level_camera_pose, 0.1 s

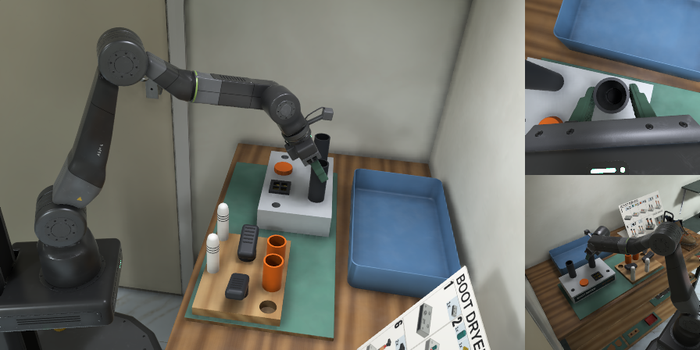R 182 708 1102, 51 85 9, 17 0 -99, 49. Base. Camera 1673, 3 55 83, 100 -5 0
R545677526551585509517500401049 B500500500

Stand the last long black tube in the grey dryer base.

R546677526551585508517499401057
